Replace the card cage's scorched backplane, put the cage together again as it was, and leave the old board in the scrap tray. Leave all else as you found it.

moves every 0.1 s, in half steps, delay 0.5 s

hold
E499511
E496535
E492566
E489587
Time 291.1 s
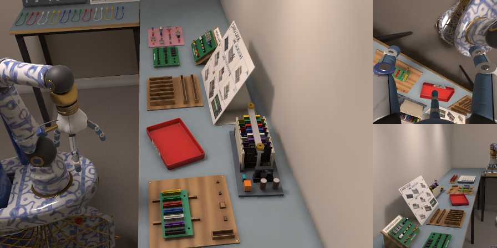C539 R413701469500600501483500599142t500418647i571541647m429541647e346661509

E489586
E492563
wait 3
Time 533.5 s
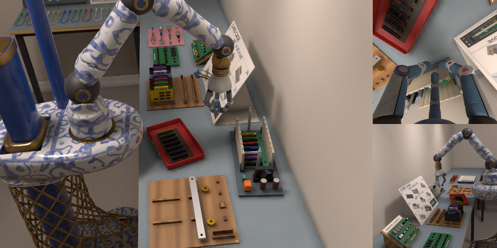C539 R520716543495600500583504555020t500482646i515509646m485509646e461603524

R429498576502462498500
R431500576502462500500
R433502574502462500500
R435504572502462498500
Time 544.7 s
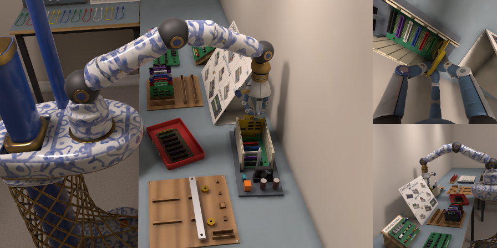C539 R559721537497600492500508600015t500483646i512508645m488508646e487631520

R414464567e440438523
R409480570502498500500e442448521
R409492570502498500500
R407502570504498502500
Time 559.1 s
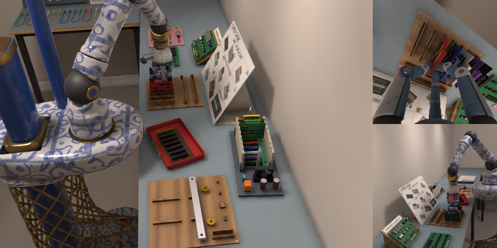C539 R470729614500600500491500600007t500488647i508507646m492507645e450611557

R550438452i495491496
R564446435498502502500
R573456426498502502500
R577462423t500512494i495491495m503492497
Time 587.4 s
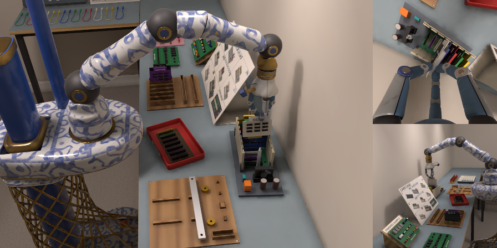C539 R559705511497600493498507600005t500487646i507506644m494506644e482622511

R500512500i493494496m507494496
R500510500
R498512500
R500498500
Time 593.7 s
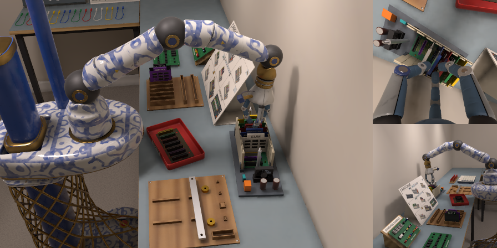C539 R552716521487599493498507600017t500482646i514509646m487509646e483624516

R431498592502500498500
R433498592502500498500
R433498592502498498500
R433500592502498498500
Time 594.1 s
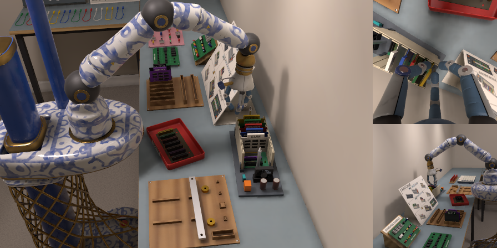C539 R538715540489599494497506600019t500482647i515509647m485509646e475615524

R431500592502498498500
R431500592502498498500
R431502592502498498500
R433502592
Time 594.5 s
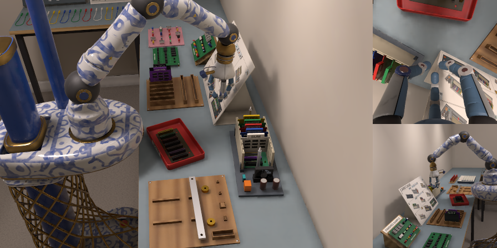C539 R524714560491599495497505600019t500482647i516509647m485509646e467610531

R433502592504500498500
R433504592504498498500
R431504592502498498500
R433504592502498498500
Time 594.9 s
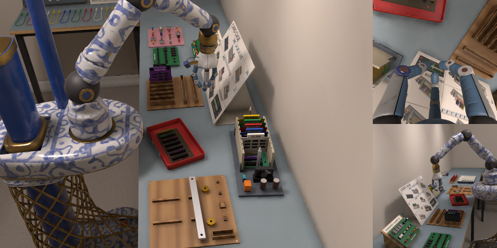C539 R510715579493600496495504600019t500482647i516509647m485509646e461608539

R433506592502498496500
R434506590
R432506590502498496500e467522553
R434510590504498496500e467524553
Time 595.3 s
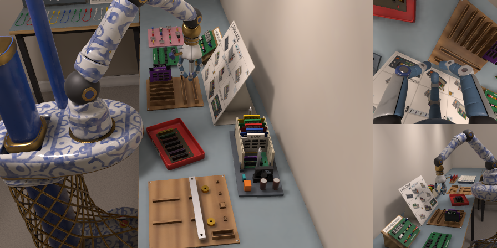C539 R496715599495600497494502600019t500482647i516509647m485509646e457610548

R436512587
R447514574504498496500
R461518555
R477518530
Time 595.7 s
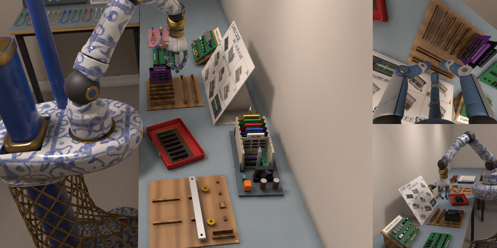C539 R482717618497600498493502600019t500482647i516509647m485509646e451614559

R493518509
R500510500
hold
hold
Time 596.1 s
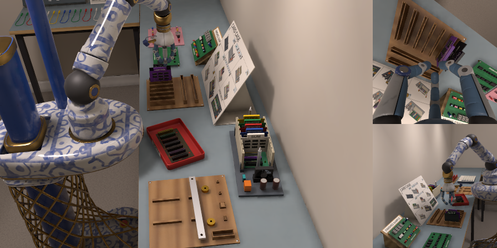C539 R470719635500600500492500600019t500482647i516509647m485509646e446620569

hold
R500504500
R500508500
R498516500
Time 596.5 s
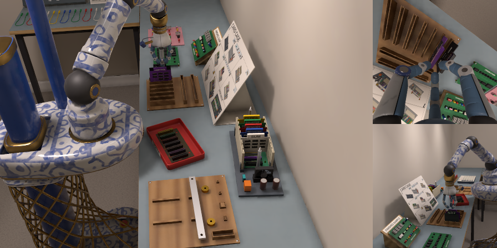C539 R468722638500600500492500600019t500482647i516509647m485509646e446621570

R498520500500498498500t500504500i497498500m501499501
R498524500t500506500i495497500m503498501
R498524500500500500500t500506500i495497500m504498500
R500516500t500502499i498499499
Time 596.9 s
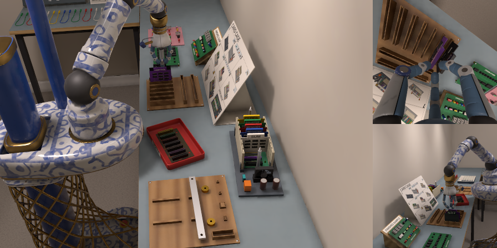C539 R468723638500600500492500600019t500482647i516509647m485509646e446622570

Rt500505497i496497497m504497497
Rt500508496i492494495m508494495
Rt500511494i489492493m510492493
R500494500t500510495i491492494m508493495
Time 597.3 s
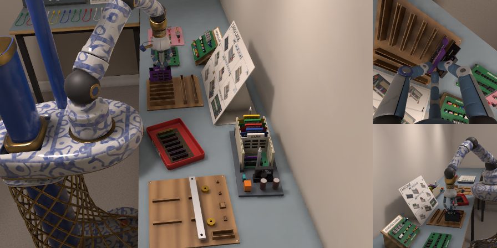C539 R467728638500600500491500600012t500486648i512508647m487508647e446623572

R500470500t500511495m506493496
R502444498t500510495i495492496
R511432485m505492496
R523436468498500500500
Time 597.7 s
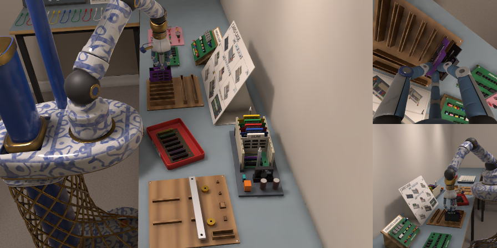C539 R468729638500600500491500600007t500487646i508507645m492507645e446624572

R539444443498502500500i492493495m508494495
R553450424498502502500
R560458413498502502500
R562464411
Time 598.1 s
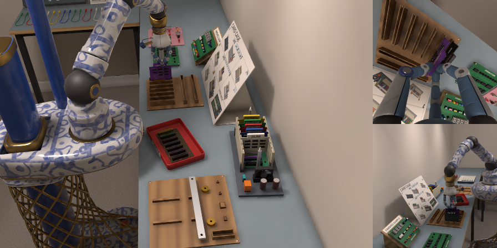C539 R468719637500600501491500600006t500487646i507506645m492507645e445619568

R562470411496502500500
R562474409
R562478409
R565478407498502502500
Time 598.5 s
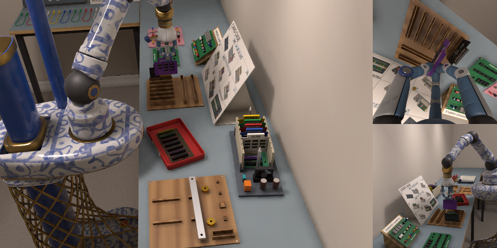C539 R478709622500600500492500600005t500487646i507507645m493507644e448610557

R565480407496502502500
R564482409
R562484409
R565486407498502500500
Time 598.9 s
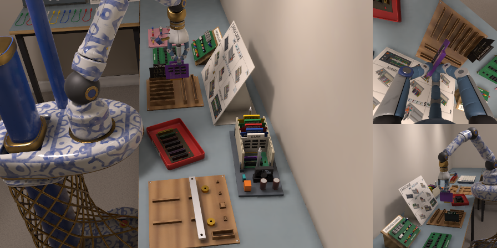C539 R491704604500600499493501600005t500487646i507507645m493507644e450604546

R565488405
R565488407496502500500
R565488407
R565490407
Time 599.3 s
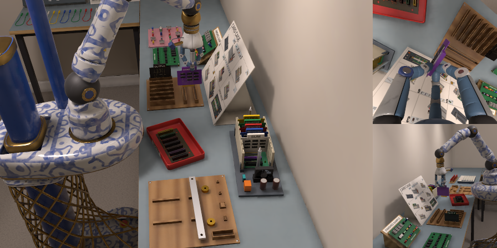C539 R504700584499600497494503600005t500487646i507507645m493507644e452601536

R565492407498502500500e522508478
R565494407
R565496407498502500500
R565498405498502500500
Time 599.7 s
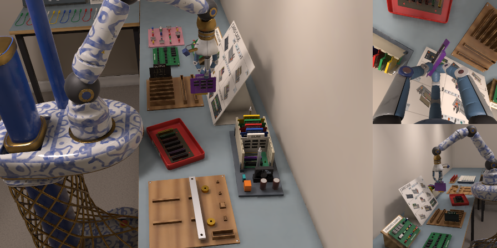C539 R518697565499600496495504600005t500487646i507507645m493507644e456601529

R565500407
R565500407496502500500
R565502407
R565506407
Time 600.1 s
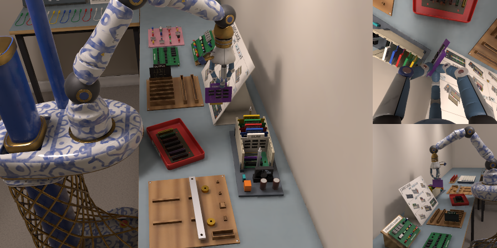C539 R531696545498600495496505600005t500487646i507507645m493507644e461603524

R562512409498502498500
R558518415
R546526434498502500500
R532532453
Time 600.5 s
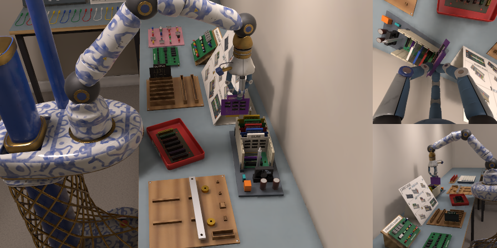C539 R545696526498600493498507600005t500487646i507507645m493507644e470609517

R516532475m506493496
R505528492498500498500
hold
R500506502
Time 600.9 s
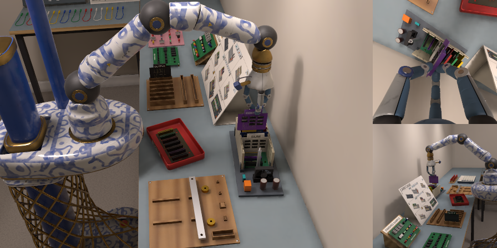C539 R557700508497600493499507600005t500487646i507507645m493507644e479618511

hold
hold
hold
R498502498
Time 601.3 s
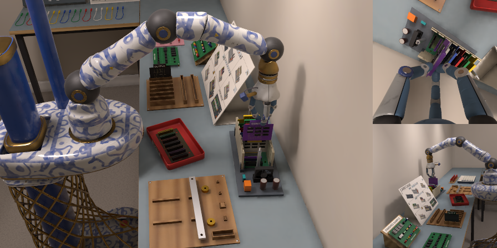C539 R559705505498600492499508600005t500487646i506507645m493507644e482622510

R498508496
R499510494
R498510496502500498500
R498510498
R498510500
R498512500
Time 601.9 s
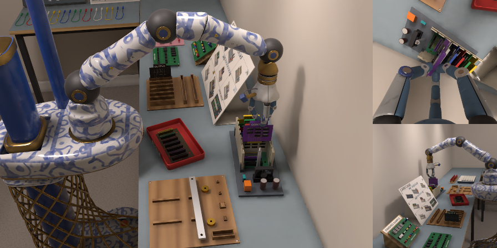C539 R559706505498600492499508600005t500487646i506507645m493507644e482622510

R500512500
R500512500
R500510500
hold
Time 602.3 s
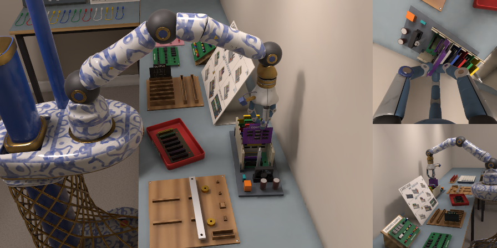C539 R558709504499600492499508600005t500487646i506507645m493507644e482622509

hold
hold
hold
R500518500
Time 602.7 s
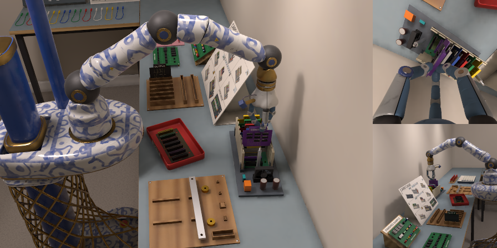C539 R558711504499600492499508600005t500487646i506507645m493507644e482623509

R500534500
R500544500
R500544500
R498540500
R498532500
